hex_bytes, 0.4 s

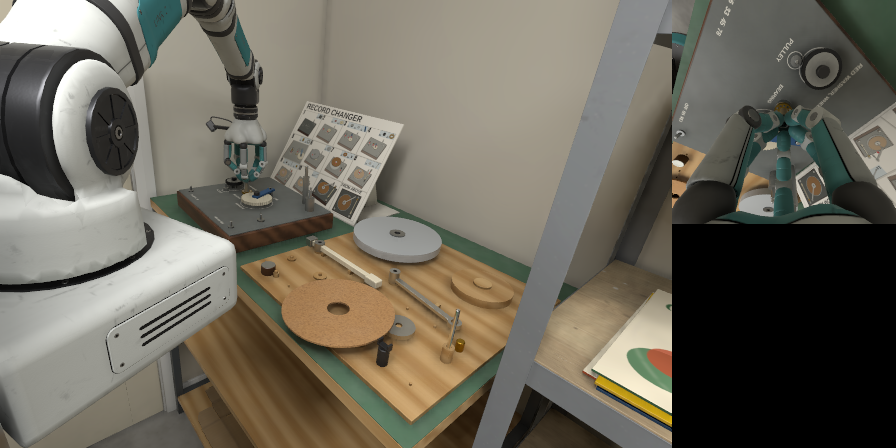R -212 326 998, 0 100 0, 93 0 38, 13, tips 0 -14 146, 14 -5 146, 8 12 146, -9 12 146, -14 -5 146. Base. Camera 436, 3 41 91, 100 -8 0

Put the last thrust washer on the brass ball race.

80280386D800800800FFF800800800800800800800800800800800800800800800800800800
